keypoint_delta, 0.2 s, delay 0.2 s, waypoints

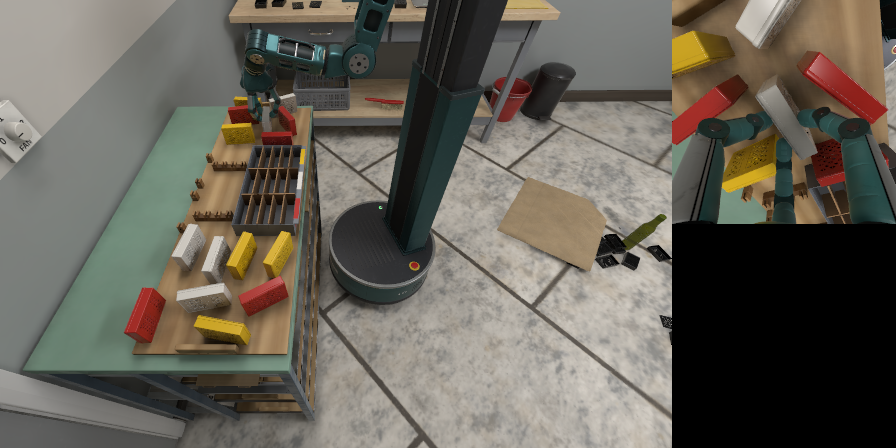R -248 577 928, 0 100 0, 59 0 -81, 29, tips 0 -22 152, 22 13 152, -19 11 151. Base. Camera 1505, -1 78 62, 100 1 0

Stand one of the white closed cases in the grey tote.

R500441484510500487492499512t500503499i495497498m504498499 B500500499
